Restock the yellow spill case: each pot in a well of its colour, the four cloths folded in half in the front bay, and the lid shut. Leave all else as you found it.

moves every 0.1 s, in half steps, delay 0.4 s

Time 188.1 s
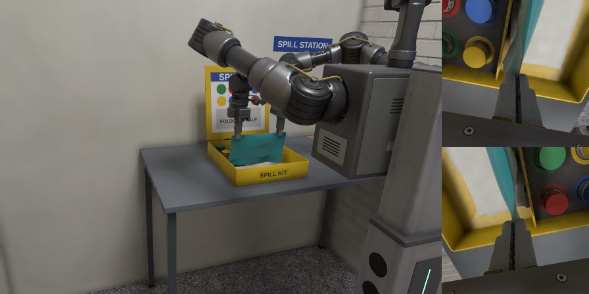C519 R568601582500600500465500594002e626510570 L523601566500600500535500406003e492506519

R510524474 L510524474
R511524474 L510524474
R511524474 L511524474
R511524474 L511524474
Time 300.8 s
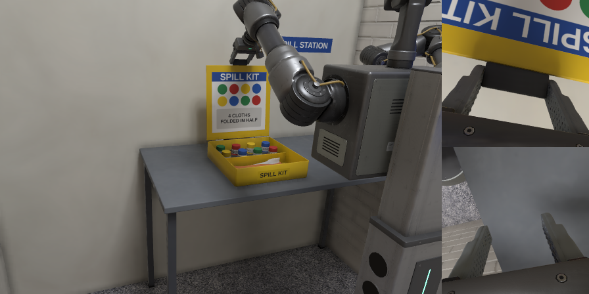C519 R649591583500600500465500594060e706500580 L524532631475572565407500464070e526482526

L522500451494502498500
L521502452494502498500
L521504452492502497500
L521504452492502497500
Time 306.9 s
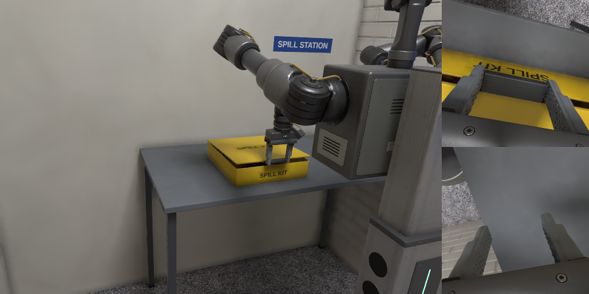C519 R649591583500600500465500594060e706500580 L560614537498600505406500465070e511510535

L495518496
L495518496
L495518496
L495514496
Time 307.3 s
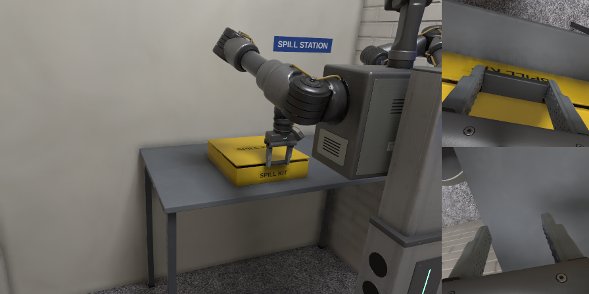C519 R649591583500600500465500594060e706500580 L560616536498600504406500465070e511512536

hold
hold
L495512496497502501525
hold
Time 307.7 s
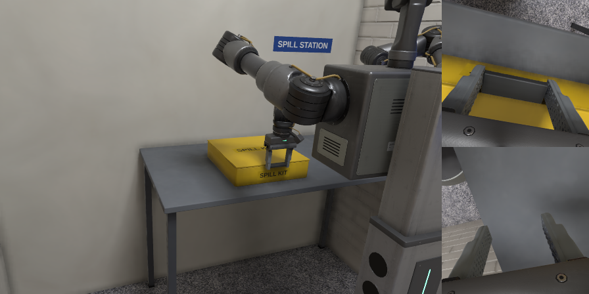C519 R649591583500600500465500594060e706500580 L560618536499600504406500465070e511514536

hold
hold
hold
hold
L500494500
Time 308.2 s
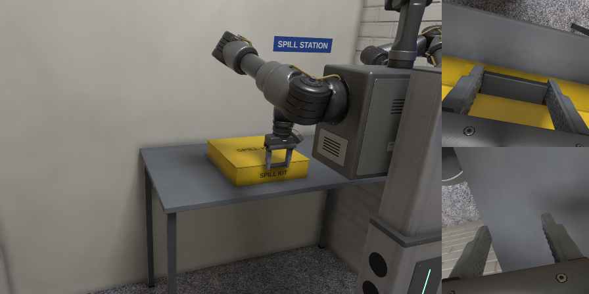C519 R649591583500600500465500594060e706500580 L560619536499600503406500465079e510515536

L500484500
L499470502
L497456501e498454482
L496450501e494448476
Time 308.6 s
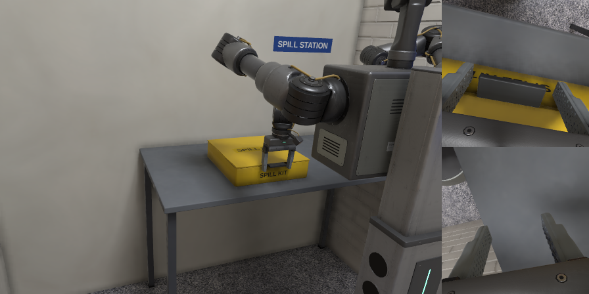C519 R649591583500600500465500594060e706500580 L559620536499600503406500466095e510516537

L489448500498500499500e487450470
L478446501
L464444504
L452440504498500499500
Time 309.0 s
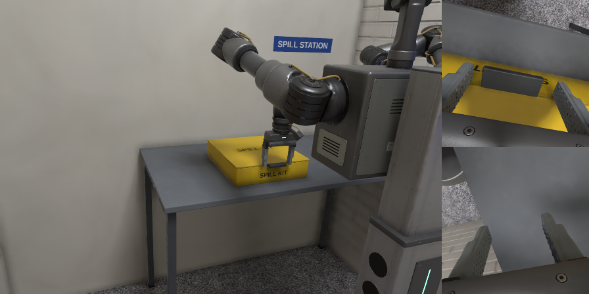C519 R649591583500600500465500594060e706500580 L559614536499600503406500466095e510510535

L445438506
L445438506498500499500
L445438506496500499500
L447442504
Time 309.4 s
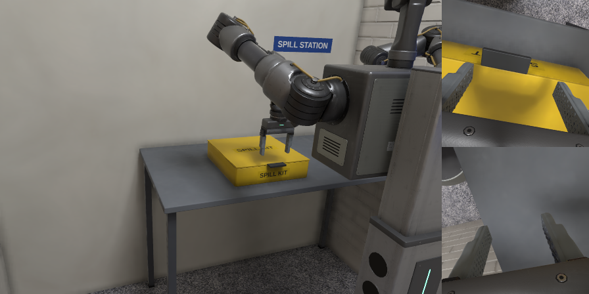C519 R649591583500600500465500594060e706500580 L555603536499600502406500466095e505500527

L454450505e477474447
L463462503e487478459
L475472504498500499500
L485482501
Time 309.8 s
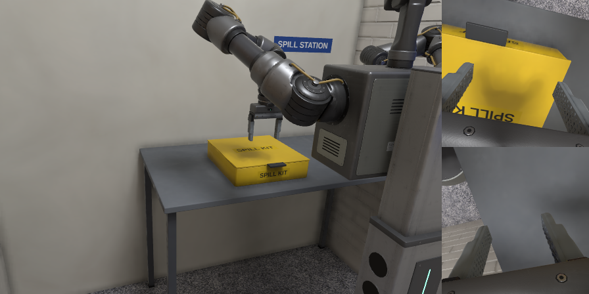C519 R649591583500600500465500594060e706500580 L545591538500600501406500466095e494493512

hold
hold
hold
hold
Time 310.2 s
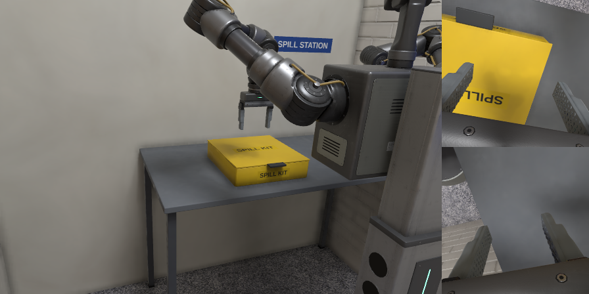C519 R649591583500600500465500594060e706500580 L535581539501600500406500466095e490489503

hold
hold
hold
hold
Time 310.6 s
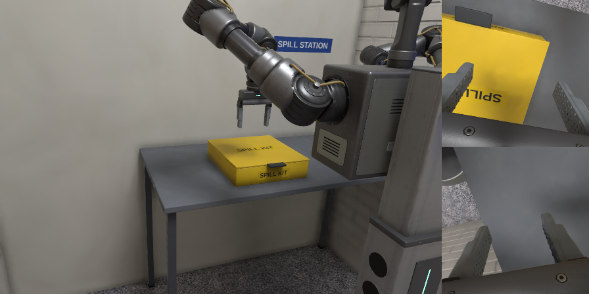C519 R649591583500600500465500594060e706500580 L534580539501600499406500466095e490488502

hold
hold
hold
hold
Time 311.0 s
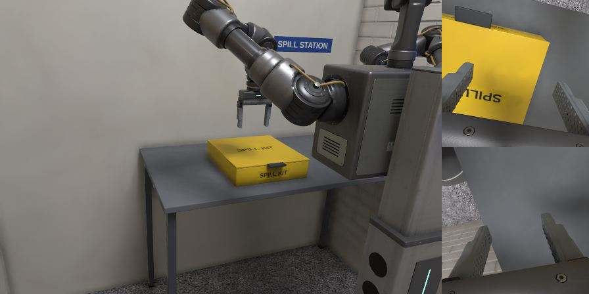C519 R649591583500600500465500594060e706500580 L534580539501600499406500466095e490488502

hold
hold
hold
hold
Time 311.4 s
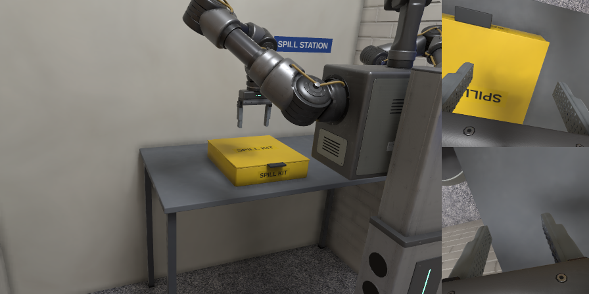C519 R649591583500600500465500594060e706500580 L534580539501600499406500466095e490488502

done
